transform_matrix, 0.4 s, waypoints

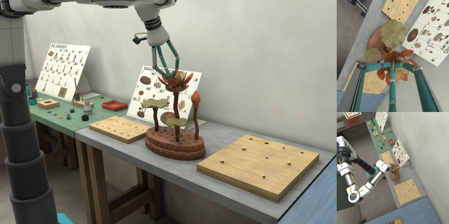R 487 -345 312, 37 3 -93, 92 9 38, 2, tips 0 -14 198, 4 2 200, -4 1 200. Base. Camera -303 -1208 543, 63 71 -31, 74 -68 -4
matrix: -0.100 0.922 0.374 0.487 0.995 0.094 0.033 -0.345 -0.005 0.375 -0.927 0.312; gripper: 0.002; thumb: 0.000 -0.014 0.198; index: 0.004 0.002 0.200; middle: -0.004 0.001 0.200
base: 0.000 0.000 0.000

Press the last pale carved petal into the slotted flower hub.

matrix: -0.100 0.922 0.374 0.486 0.995 0.094 0.033 -0.345 -0.005 0.375 -0.927 0.318; gripper: 0.009; thumb: 0.000 -0.018 0.199; index: 0.008 0.004 0.200; middle: -0.008 0.004 0.200
